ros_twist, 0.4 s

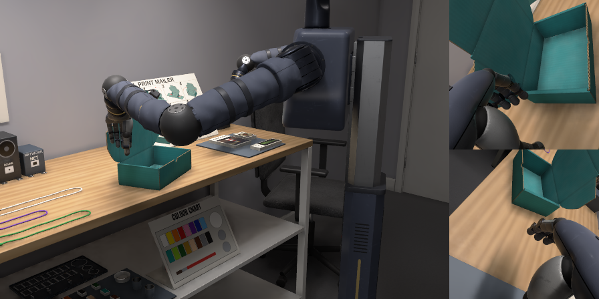R 409 -351 1006, 0 1 -100, 45 89 1, 96, tips 15 -19 119, 21 113 120, 4 113 122, -13 114 118, -28 111 98. L 576 179 1014, -1 -1 -100, -46 89 0, 62, tips 15 -9 124, 21 -85 125, 4 -85 125, -12 -86 122, -28 -88 109. Base. Camera -120 1450 1418, 28 -92 -28, -96 -29 -1

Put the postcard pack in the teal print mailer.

right_twist: {linear: {x: 0.023, y: -0.222, z: -0.033}, angular: {x: 0.00, y: 0.00, z: 0.09}}
right_gripper: {position: 0.096}
right_thumb: {thumb_x: 0.000, thumb_y: 0.000, thumb_z: 0.000}
right_index: {index_x: 0.000, index_y: 0.000, index_z: 0.000}
right_middle: {middle_x: 0.000, middle_y: 0.000, middle_z: 0.000}
right_ring: {ring_x: 0.000, ring_y: 0.000, ring_z: 0.000}
right_little: {little_x: 0.000, little_y: 0.000, little_z: 0.000}
left_twist: {linear: {x: 0.006, y: 0.000, z: -0.002}, angular: {x: 0.02, y: 0.00, z: -0.02}}
left_gripper: {position: 0.062}
left_thumb: {thumb_x: 0.000, thumb_y: 0.000, thumb_z: 0.000}
left_index: {index_x: 0.000, index_y: 0.000, index_z: 0.000}
left_middle: {middle_x: 0.000, middle_y: 0.000, middle_z: 0.000}
left_ring: {ring_x: 0.000, ring_y: 0.000, ring_z: 0.000}
left_little: {little_x: 0.000, little_y: 0.000, little_z: 0.000}
cmd_vel: {linear: {x: 0.000, y: 0.000}, angular: {z: 0.000}}
